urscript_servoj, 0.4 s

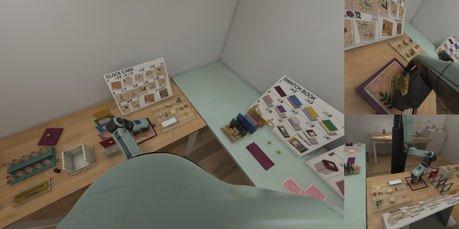R joints -20 10 95 -38 -101 79, 564 46 10, 0 0 -100, 37 -93 0, 33, tips 20 20 136, 21 91 137, 8 54 77, -13 51 68. Torso joints 664. Base. Camera 98 -21 832, 53 -17 -83, -30 -96 0
servoj([-0.3478, 0.1770, 1.6661, -0.6593, -1.7704, 1.3805])
rq_move(181)
set_thumb([0.020, 0.020, 0.136])
set_index([0.021, 0.091, 0.137])
set_middle([0.008, 0.054, 0.077])
set_ring([-0.013, 0.051, 0.068])
set_torso([0.664])
set_base([0.000, 0.000, 0.0000])

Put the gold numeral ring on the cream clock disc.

servoj([-0.3477, 0.1766, 1.6677, -0.6594, -1.7706, 1.3792])
rq_move(180)
set_thumb([0.019, 0.019, 0.138])
set_index([0.020, 0.094, 0.140])
set_middle([0.008, 0.053, 0.086])
set_ring([-0.013, 0.049, 0.076])
